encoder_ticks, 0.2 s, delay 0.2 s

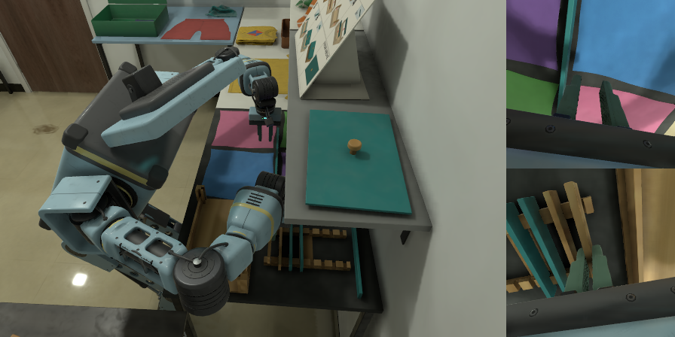R joints 133 31 -100 109 96 -83 -17, 477 -112 62, 0 -1 -100, -100 -5 0, 7. L joints 123 66 -81 127 -85 98 -26, 416 293 99, 0 1 -100, -100 -5 0, 26. Torso joints 308. Base. Camera 531 -700 910, -12 71 -70, 99 14 -3
3563,2404,907,3284,3145,1105,1859,7,3446,2798,1132,3490,1081,3161,1751,26,308,0,0,2048

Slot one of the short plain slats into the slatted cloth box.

3570,2405,915,3284,3154,1095,1858,0,3446,2797,1132,3490,1081,3161,1751,26,308,0,0,2048
